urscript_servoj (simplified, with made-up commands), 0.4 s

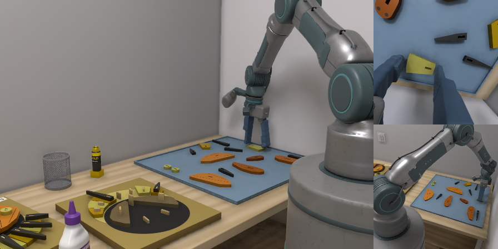R joints 17 56 78 5 40 53, 685 -185 34, 10 3 -99, 95 28 10, 67. Torso joints 281. Base. Camera -566 756 472, 86 -46 -24, -47 -88 0
servoj([0.2966, 0.9831, 1.3664, 0.0898, 0.7023, 0.9183])
rq_move(65)
set_torso([0.281])
set_base([0.000, 0.000, 0.0000])

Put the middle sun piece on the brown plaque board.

servoj([0.2978, 1.0047, 1.3634, 0.0921, 0.6840, 0.9196])
